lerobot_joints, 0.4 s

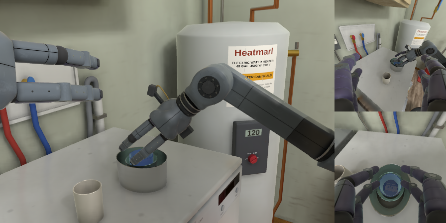R joints -1 21 1 124 -156 73 -89, 646 -180 97, 73 16 -67, 21 -98 0, 54, tips 22 -37 176, 22 36 176, -22 37 176, -22 -38 176. L joints 7 31 10 121 -92 74 -124, 566 122 326, 46 -84 -30, -86 -51 10, 151, tips 22 88 176, 22 -88 176, -22 -88 176, -22 88 176. Torso joints 654. Camera 180 341 405, 55 -78 -29, -82 -57 -3
{"right_j1.pos": -1.1, "right_j2.pos": 21.1, "right_j3.pos": 0.6, "right_j4.pos": 124.0, "right_j5.pos": -155.5, "right_j6.pos": 72.6, "right_j7.pos": -89.4, "right_grip.pos": 35, "right_thumb_x.pos": 22.1, "right_thumb_y.pos": -36.5, "right_thumb_z.pos": 175.7, "right_index_x.pos": 22.1, "right_index_y.pos": 36.3, "right_index_z.pos": 176.1, "right_middle_x.pos": -22.1, "right_middle_y.pos": 37.2, "right_middle_z.pos": 176.0, "right_ring_x.pos": -22.1, "right_ring_y.pos": -38.1, "right_ring_z.pos": 176.1, "left_j1.pos": 7.4, "left_j2.pos": 30.7, "left_j3.pos": 10.3, "left_j4.pos": 121.1, "left_j5.pos": -91.6, "left_j6.pos": 74.1, "left_j7.pos": -123.7, "left_grip.pos": 100, "left_thumb_x.pos": 22.1, "left_thumb_y.pos": 87.6, "left_thumb_z.pos": 175.9, "left_index_x.pos": 22.1, "left_index_y.pos": -87.7, "left_index_z.pos": 175.8, "left_middle_x.pos": -22.1, "left_middle_y.pos": -87.7, "left_middle_z.pos": 175.8, "left_ring_x.pos": -22.1, "left_ring_y.pos": 87.7, "left_ring_z.pos": 175.8, "t1.pos": 653.5}

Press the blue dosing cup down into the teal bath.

{"right_j1.pos": -1.0, "right_j2.pos": 21.0, "right_j3.pos": 0.6, "right_j4.pos": 123.9, "right_j5.pos": -155.6, "right_j6.pos": 72.6, "right_j7.pos": -89.4, "right_grip.pos": 50, "right_thumb_x.pos": 22.1, "right_thumb_y.pos": -47.5, "right_thumb_z.pos": 175.7, "right_index_x.pos": 22.1, "right_index_y.pos": 47.3, "right_index_z.pos": 176.1, "right_middle_x.pos": -22.1, "right_middle_y.pos": 41.5, "right_middle_z.pos": 175.2, "right_ring_x.pos": -22.1, "right_ring_y.pos": -41.9, "right_ring_z.pos": 174.8, "left_j1.pos": 7.4, "left_j2.pos": 30.7, "left_j3.pos": 10.3, "left_j4.pos": 121.1, "left_j5.pos": -91.6, "left_j6.pos": 74.1, "left_j7.pos": -123.7, "left_grip.pos": 100, "left_thumb_x.pos": 22.1, "left_thumb_y.pos": 87.6, "left_thumb_z.pos": 175.9, "left_index_x.pos": 22.1, "left_index_y.pos": -87.7, "left_index_z.pos": 175.8, "left_middle_x.pos": -22.1, "left_middle_y.pos": -87.7, "left_middle_z.pos": 175.8, "left_ring_x.pos": -22.1, "left_ring_y.pos": 87.7, "left_ring_z.pos": 175.8, "t1.pos": 653.5}
